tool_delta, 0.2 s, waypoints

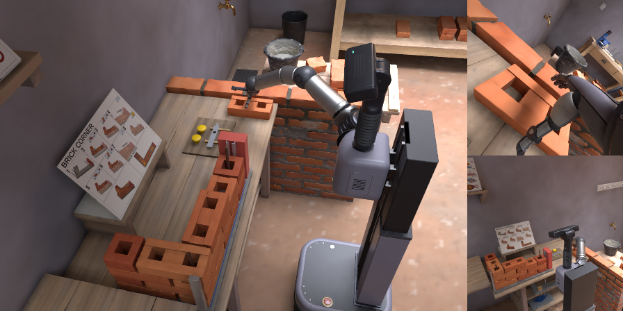R -9 1260 1582, -20 98 5, 24 0 97, 81, tips 13 -28 92, 18 107 92, 3 107 94, -10 108 90. Base. Camera 1344, -5 72 69, 100 7 0

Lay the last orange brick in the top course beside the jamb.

R500502503500500500500t500500500i500500500m500501500r500500500 B500500500
